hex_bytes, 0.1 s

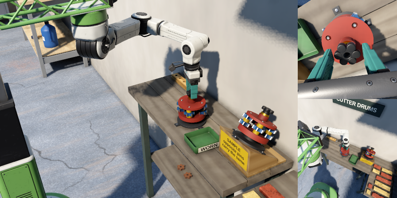R 142 834 1410, 0 100 0, -19 0 98, 60. Base. Camera 990, -3 52 85, 100 7 0

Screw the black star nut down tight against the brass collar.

8088018038007FD5845C2800800800
